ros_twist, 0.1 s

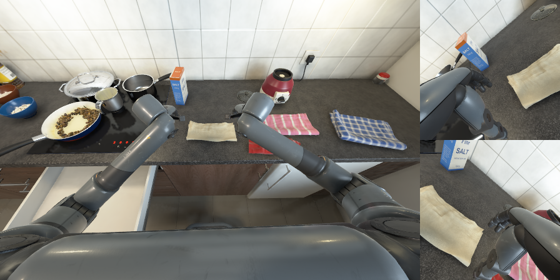R 548 -143 1000, 0 0 -100, 100 -1 0, 85, tips 16 -4 123, 28 98 125, 6 97 124, -17 97 121. L 543 145 1008, 1 0 -100, -100 1 -1, 85, tips 17 4 123, 28 -97 125, 6 -97 125, -17 -97 121. Base. Head -2 55. Camera 122 -3 1490, 57 -2 -82, -3 -100 0

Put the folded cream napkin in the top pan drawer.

right_twist: {linear: {x: 0.000, y: 0.000, z: 0.000}, angular: {x: 0.00, y: 0.00, z: 0.00}}
right_gripper: {position: 0.084}
right_thumb: {thumb_x: 0.000, thumb_y: 0.000, thumb_z: 0.000}
right_index: {index_x: 0.000, index_y: 0.000, index_z: 0.000}
right_middle: {middle_x: 0.000, middle_y: 0.000, middle_z: 0.000}
right_ring: {ring_x: 0.000, ring_y: 0.000, ring_z: 0.000}
left_twist: {linear: {x: 0.000, y: 0.000, z: 0.000}, angular: {x: 0.00, y: 0.00, z: 0.00}}
left_gripper: {position: 0.085}
left_thumb: {thumb_x: 0.000, thumb_y: 0.000, thumb_z: 0.000}
left_index: {index_x: 0.000, index_y: 0.000, index_z: 0.000}
left_middle: {middle_x: 0.000, middle_y: 0.000, middle_z: 0.000}
left_ring: {ring_x: 0.000, ring_y: 0.000, ring_z: 0.000}
cmd_vel: {linear: {x: 0.000, y: 0.000}, angular: {z: -0.06}}
head: {pan: 0.00, tilt: 0.00}
